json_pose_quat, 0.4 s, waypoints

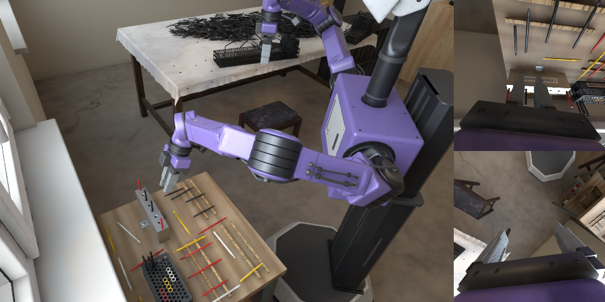R 368 -282 335, 0 0 -100, 0 100 0, 94. L 610 189 88, 27 30 -91, -62 78 7, 22. Camera 358 795 789, 9 -75 -65, -99 -16 4
{"right": {"position": [0.368, -0.282, 0.335], "rotation": [0.001, -0.001, 1.000, 0.000], "gripper": 0.094}, "left": {"position": [0.610, 0.189, 0.088], "rotation": [0.180, -0.316, 0.926, 0.102], "gripper": 0.022}}

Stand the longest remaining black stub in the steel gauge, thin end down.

{"left": {"position": [0.600, 0.164, 0.058], "rotation": [-0.098, -0.357, 0.928, -0.031]}}
